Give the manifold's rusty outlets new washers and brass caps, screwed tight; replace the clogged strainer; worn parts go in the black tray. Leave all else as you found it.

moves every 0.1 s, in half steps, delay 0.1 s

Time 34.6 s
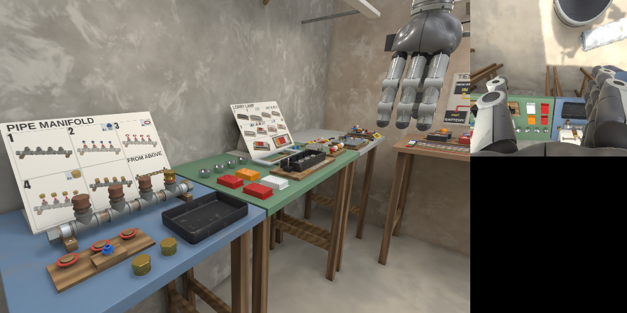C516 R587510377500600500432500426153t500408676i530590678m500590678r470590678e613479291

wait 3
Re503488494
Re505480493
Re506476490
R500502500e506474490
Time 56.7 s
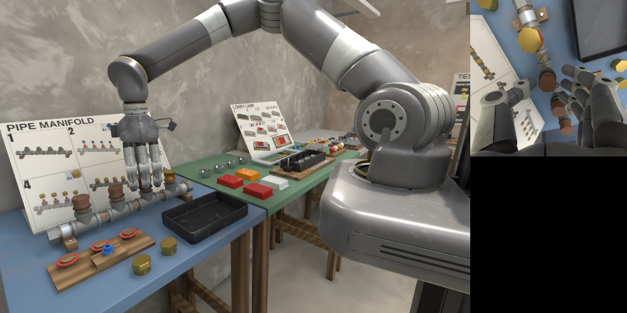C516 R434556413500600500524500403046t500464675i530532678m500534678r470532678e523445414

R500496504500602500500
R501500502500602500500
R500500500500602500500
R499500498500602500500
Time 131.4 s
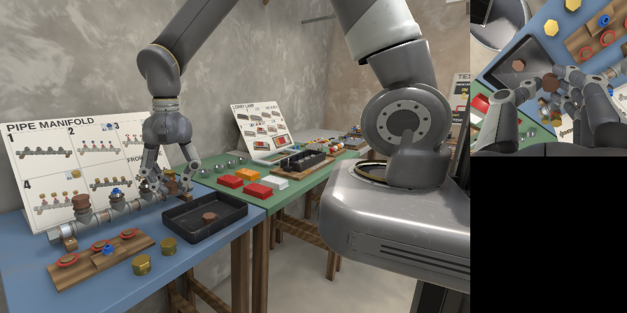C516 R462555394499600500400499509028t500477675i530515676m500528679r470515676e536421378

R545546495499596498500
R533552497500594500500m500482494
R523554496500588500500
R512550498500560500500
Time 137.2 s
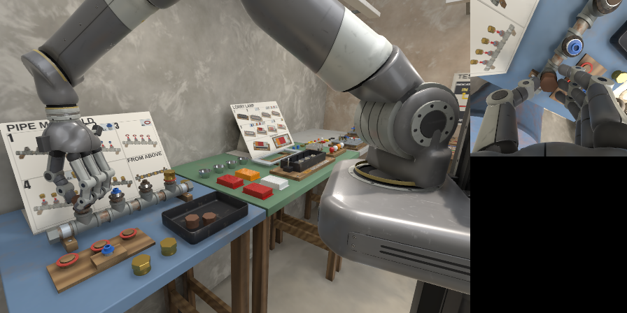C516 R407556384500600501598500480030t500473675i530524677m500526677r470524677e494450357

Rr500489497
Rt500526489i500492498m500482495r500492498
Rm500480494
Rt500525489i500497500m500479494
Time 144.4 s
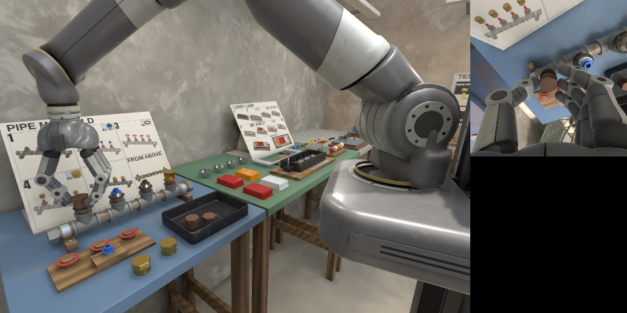C516 R407556384499600500595501530033t500471676i530526678m500527678r470526678e496448363

R500500500500466500500t500527489i500488496m500486496r500489496
R503498501499422498500t500524491m500484496
R506498503499398498500t500519493i500497500r500497500
R506498503500390500500t500516495i500501501m500485496r500501501
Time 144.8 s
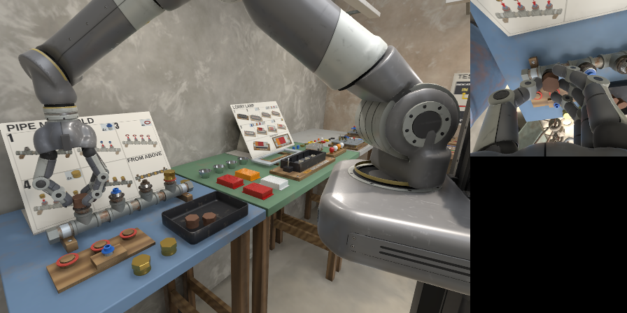C516 R406556383500600500570500571028t500477675i530514674m500529679r470515674e496449367

R506498506501388502500t500510497i500504502m500488497r500504502
R504498507500390500500t500507498i500506502m500490498r500505502e508496539
R503500505500392500500t500503499i500507502m500493498r500507502
R501500506500394500500t500502499i500506501
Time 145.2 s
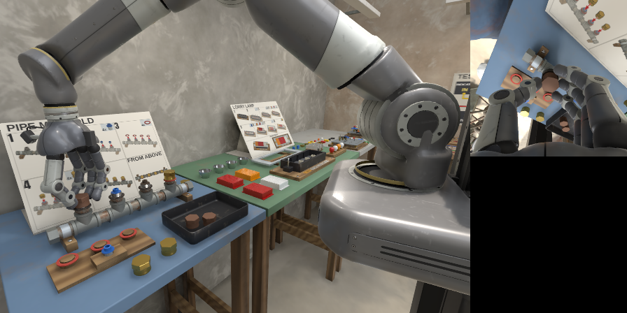C516 R407556383500600500495499600030t500476675i530520677m500528679r470520676e497448374

R501500506500394500500t500501500i500505501m500495499r500505501
R500500504499394498500t500504499i500502500m500493498r500502500
R499500503499394498500t500509498i500499500m500492498r500499500
R499500503500396500500t500514495i500495499m500489497r500496499
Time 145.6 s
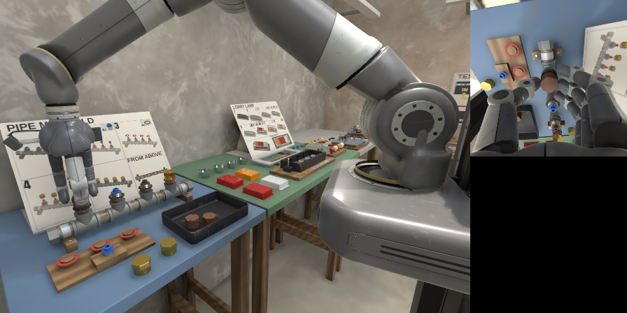C516 R407556384500600500432500573031t500474676i530524677m500527678r470524677e498448378

R499500503500396500500t500515495r500495499
R498500504500396500500t500513495
R497500502498396501500t500511497i500499500m500490498r500499500
R497500502498396501500t500509497i500501500m500491498r500501500
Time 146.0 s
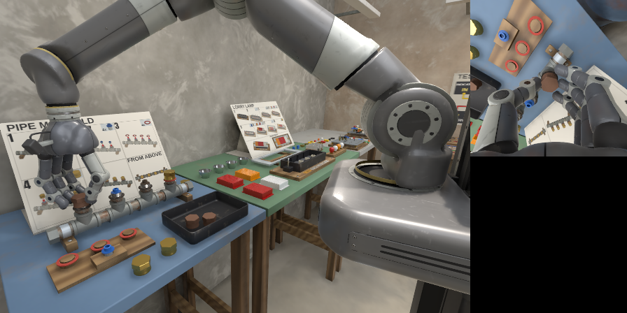C516 R407556384500600500400500503029t500475675i530519676m500527678r470519676e498449383

R496500500500396500500t500508498m500492498r500502501
R497500499500396500500t500506499i500503501m500493498r500503501e501512527
R497500499500396500500t500505499
R497500499500396500500
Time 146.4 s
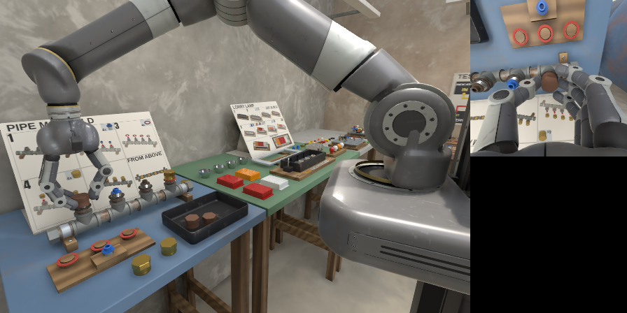C516 R407556384500600500428500431030t500474676i530521677m500527678r470521677e499451389

R498500497500398500500i500502500m500494498r500502500
R499500498500398500500t500504498
R499500498500400500500
R501500497500400500500t500506498m500493498
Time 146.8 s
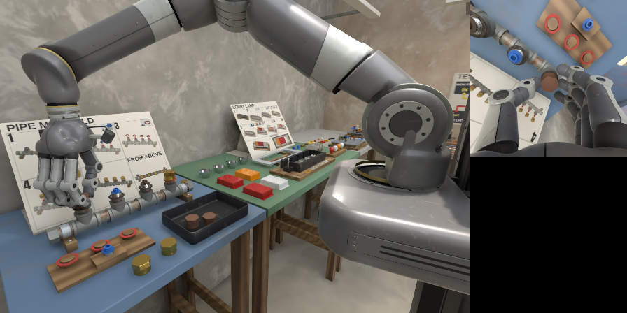C516 R407556384500600500507500400031t500474676i530523677m500527678r470523677e500453394

R501500497500400500500t500509498i500498500m500492498r500498500
R501500497499402498500t500514496i500495499m500489497r500495499e500520532
R501500497499418498500t500509497i500497499m500493498r500497499e500530544
R502500499500454500500t500501500i500501500m500499500r500501500
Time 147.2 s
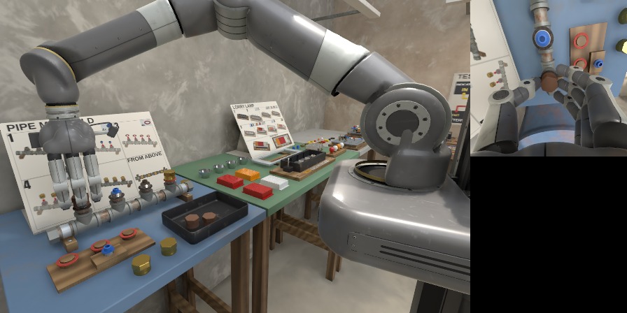C516 R407555384500600500566500425029t500474676i530520677m500527678r470521677e500456398

Rt500498500i500505501m500501500r500505501
R502500496500504500500t500496500i500506501m500502500r500506501
R502500499500526500500t500496500i500506501m500504500r500506501
R502500499500560500500t500493500i500508500m500507500r500508500e499486478
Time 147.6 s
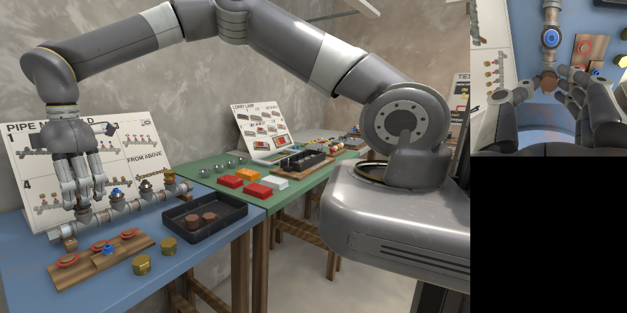C516 R407555384500600500572500431034t500471676i530524677m500529678r470525677e500458401

R500500500500588500500m500504500
R500498500500598500500i500505501
R501500502500598500500i500503501r500503501
R501500502500598500500
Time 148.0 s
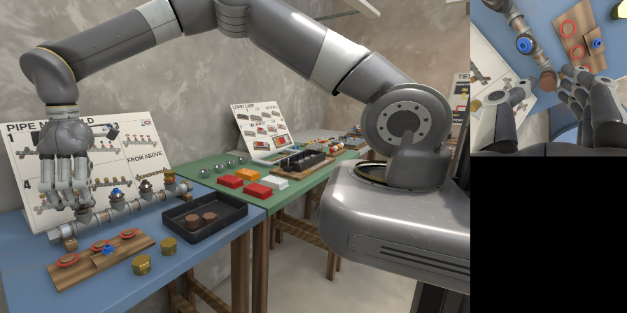C516 R407556384500600500515500401045t500465676i530531678m500533678r470532677e500455397

R499498498500598500500i500501500
R500498500500598500500
R500500500500600500500
R501500502500602500500
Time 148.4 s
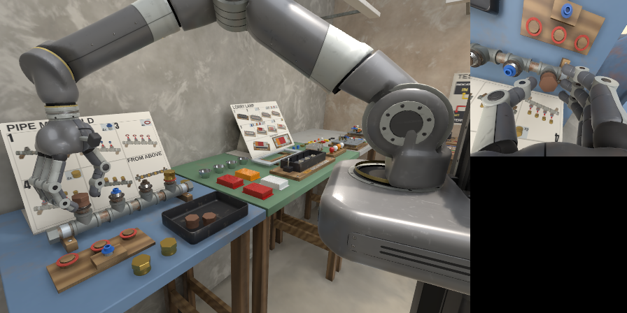C516 R407556384500600500443500418045t500465676i530533678m500533678r470533678e499453392

R500500500500602500500
R500500500500602500500
R500500500501602502500e500492484
R500498500501602502500
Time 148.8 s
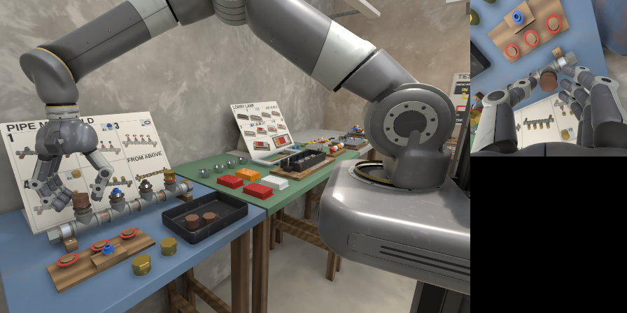C516 R407556384500600500400500492046t500465676i530533678m500533678r470533678e499450387

R501500502500604500500
R500500500500602500500
R500500500500602500500
R502500499500602500500
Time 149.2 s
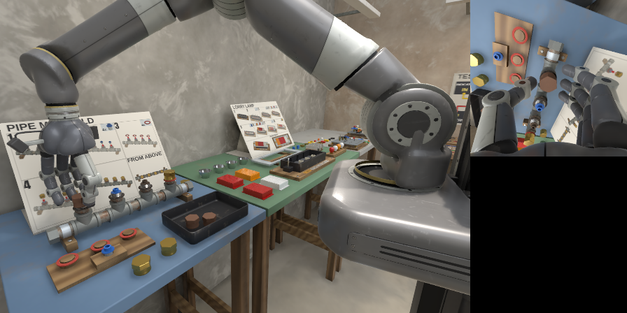C516 R407556384500600500424500566046t500465676i530533678m500533678r470533678e498449381

R502500499500602500500
R500500500501602502500
R500498500501602502500
R500498500500604500500e498496480
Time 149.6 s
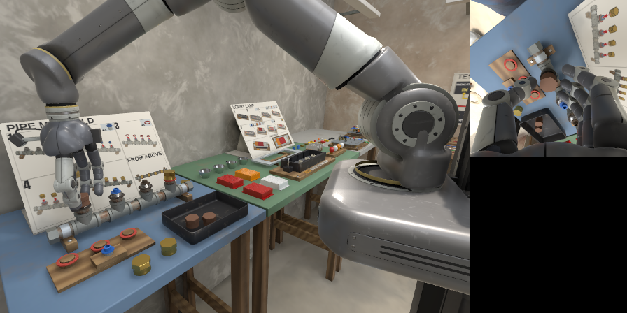C516 R407556384500600500483500599046t500465676i530533678m500533678r470533678e498448377

R500500500500606500500
R500502500500608500500
R500500500500608500500t500505500i500496500m500495500r500495500
R500498500500606500500t500506500i500495500m500494500
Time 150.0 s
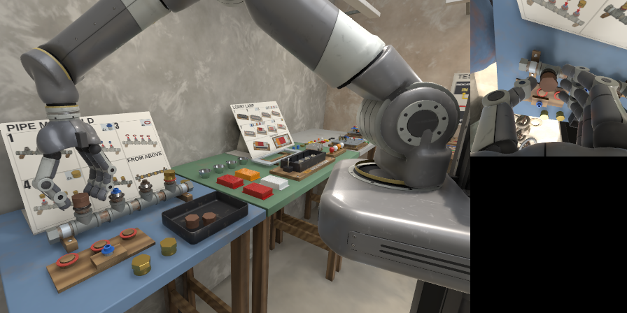C516 R407555384500600500569500573044t500465676i530532678m500533678r470532678e497448370

R500500500500602500500i500495500r500495500
R500500500500566500500t500506500i500495500m500494500r500495500
Rt500505500i500495500m500495500r500495500
R501500502503502501500t500511497i500495499m500494499r500495499
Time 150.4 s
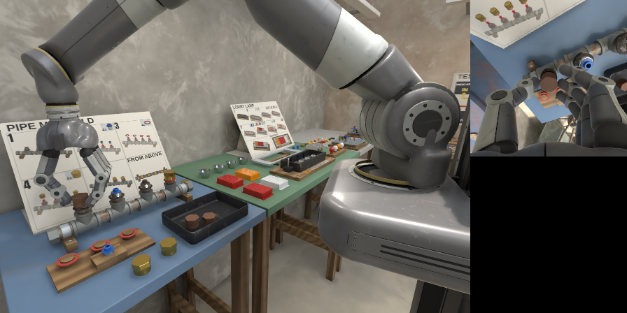C516 R407555384500600499595500531032t500472676i530526678m500527679r470526678e496448366

Rt500520492i500491497m500489496r500490497
R500500500500500500500t500524490i500490496m500487495r500489496
R503500501499494498500t500517493i500495498m500489496r500494498
R504498502500458500500t500514496i500498500m500488497
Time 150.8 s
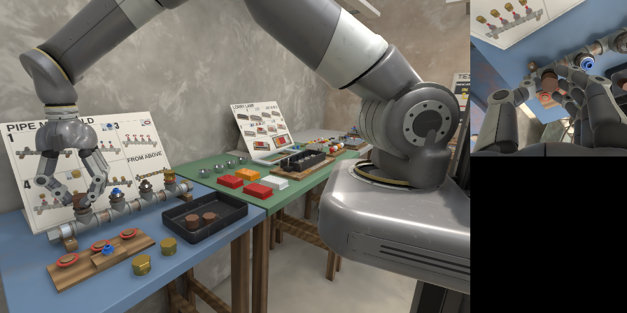C516 R406556384500600500595500532029t500476675i530517675m500527678r470516675e496448365

R505498502500416500500t500510497i500502501m500490498r500502501
R505498502500394500500t500509497i500502501r500503501e507496537
R504498502500390500500t500508497i500503501m500492498r500504501
R502498503500390500500t500506498i500503501m500493498r500504501
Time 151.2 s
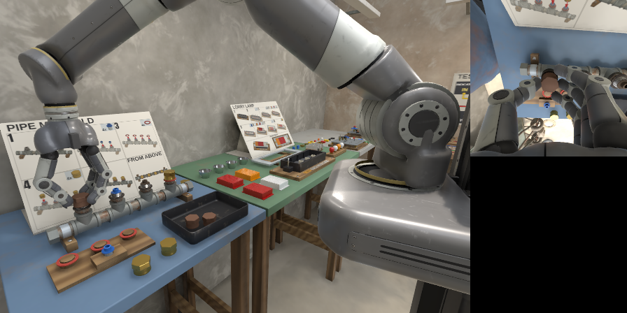C516 R407556384500600501551500586029t500475675i530519676m500527678r470518676e497448371

R502498503500392500500t500505498i500503501m500492498
R502498503499394498500t500506498
R502498503499396498500t500508498i500500501m500491498r500500501
R499500503498396501500t500511497i500498500m500490498r500498500
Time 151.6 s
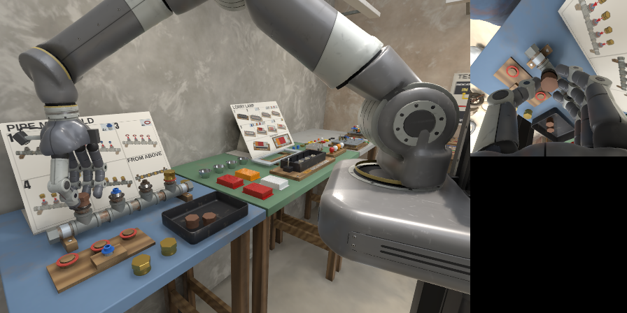C516 R407555384500600501473500596030t500474676i530521677m500527678r470521677e498448377

R499498503498396501500
R499498503500396500500t500510497
R499500503500396500500t500507498i500501500m500492498r500501500
R499498503500396500500t500505499i500502501m500494499r500502501
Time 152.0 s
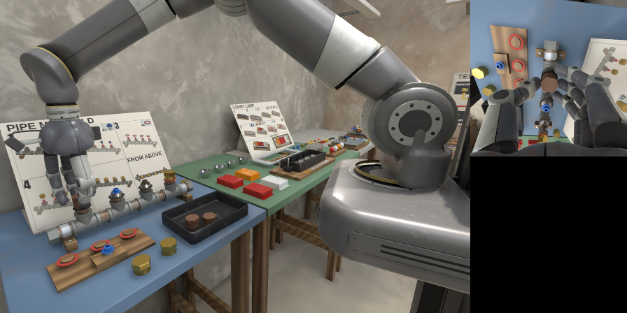C516 R407555384500600500418500557029t500474676i530519677m500527679r470519677e498449381

R498500501500396500500t500503500i500503501r500503501e502510531
R498500501500396500500t500502500i500503501m500495499r500503501
R498500501500396500500
R498500501500396500500t500502499i500502500m500496499r500502500
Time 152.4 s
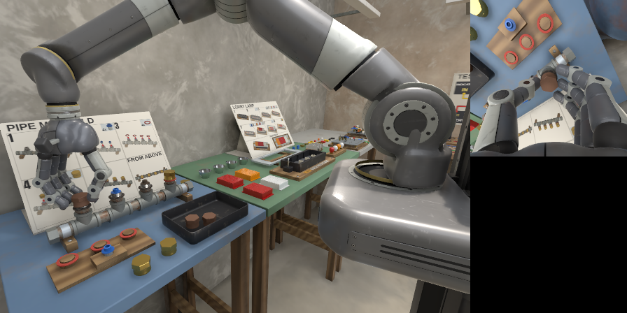C516 R407555384500600500404500471031t500473677i530522678m500527679r470522678e499450388

R500500500499396498500
R500500500499396498500
R500500500500398500500t500503499
R500500500500400500500t500506498i500499500m500494498r500499500
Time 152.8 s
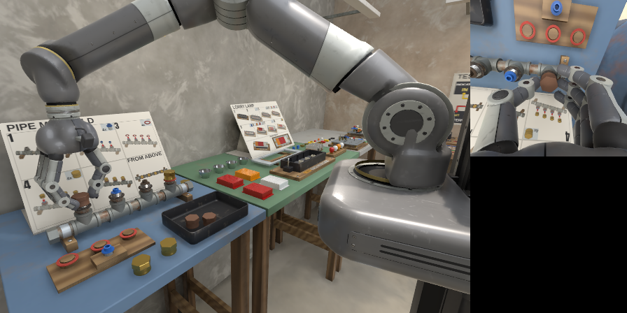C516 R407555384500600500445500416031t500473676i530524678m500527679r470523678e499452392

R500500500500400500500t500509497i500497499m500493497r500497499
R500500500500400500500t500510497e501512522
R499500498500400500500m500492498
R501500497500398500500i500498500r500498500e501526538
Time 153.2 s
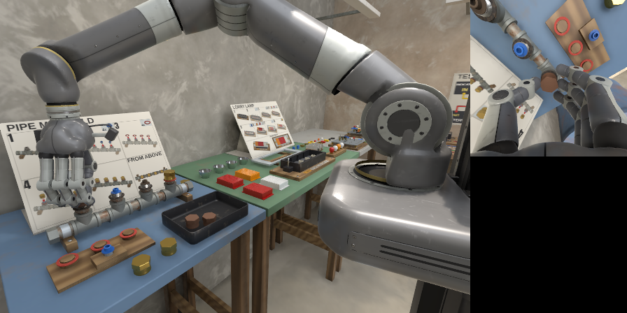C516 R407555384500600500528500404030t500474676i530521677m500527678r470521677e500455397

R502500496500396500500e502546564
R502500499500422500500t500504499i500499500m500496499r500499500e501544555
R502500499500464500500t500501500i500501500m500501500r500501500
R501500497500494500500t500498500i500503500m500502500r500503500
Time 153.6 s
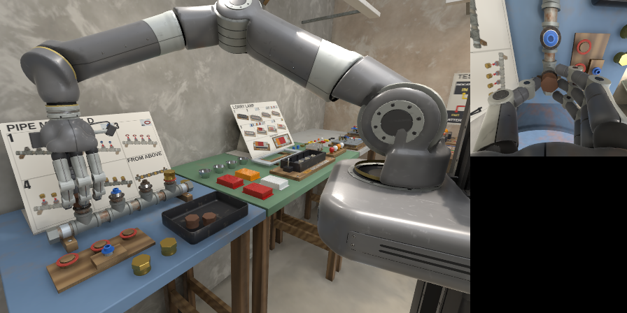C516 R407555384500600500574500433030t500474676i530520677m500527679r470520677e500462406

R502500499500508500500t500497500i500505500m500503500r500505500
R502500499500536500500t500496500i500505500m500504500r500505500e498484480
R501500497500576500500t500493499i500509500m500506499r500509500e497458446
R501498497500600500500i500508501m500503500r500508501e497450430
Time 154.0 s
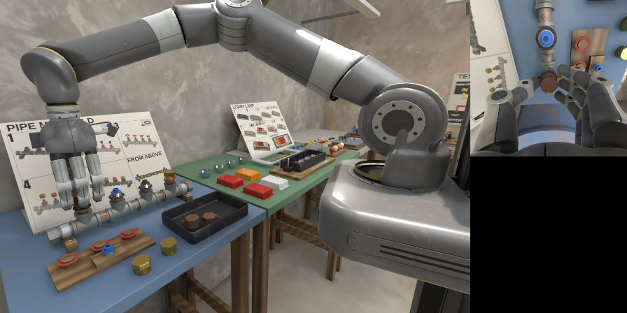C516 R407555384500600500560500420037t500470676i530525677m500531679r470525677e500461405

R500496500500606500500t500495500m500502500r500507501
R500498504500604500500t500498500i500504501
R500500504500602500500
R500500500500602500500
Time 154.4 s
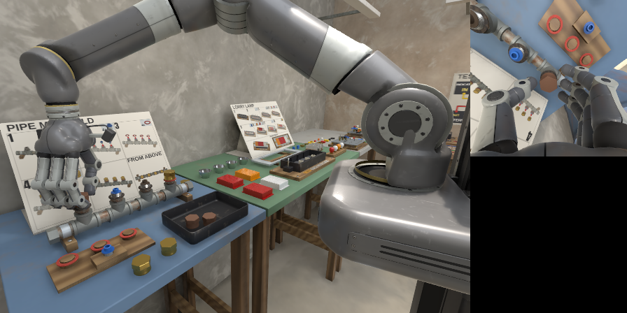C516 R407555384500600500484500401045t500465676i530532678m500533678r470532678e500453394

R501500497500602500500
R500500500500602500500
R500500500500602500500
R500500500500602500500
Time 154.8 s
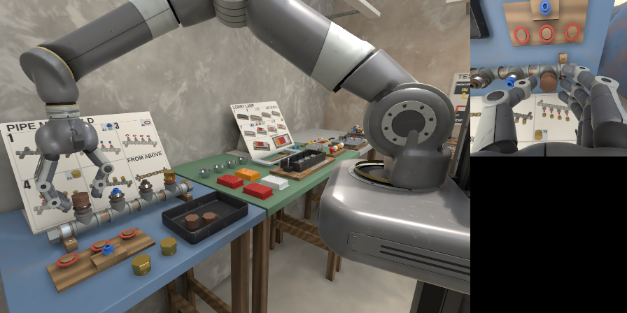C516 R407555384500600500419500442045t500465676i530533678m500533678r470532678e499451390

R501498502500602500500
R501498502500602500500
R500500500501602502500
R499500498500602500500
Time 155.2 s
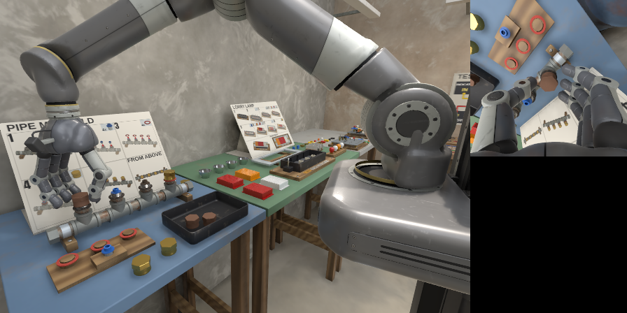C516 R407555384500600500403500526045t500465676i530533678m500533678r470532678e498449383

R502500499500602500500
R501500502500602500500
R502500499500602500500e499496482
R500498500500602500500
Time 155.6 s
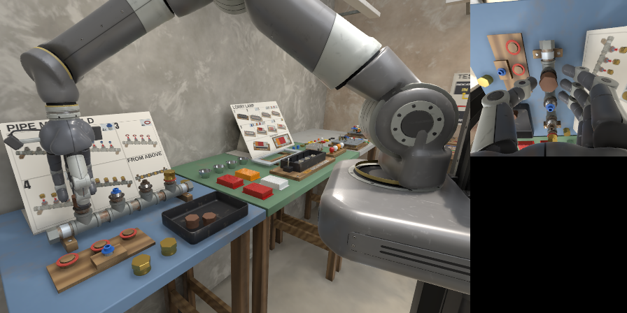C516 R407555384500600500450500587045t500465676i530533678m500533678r470532678e498448378

R500500500500604500500
R500500500501604502500
R500500500501606502500
R500500500500606500500
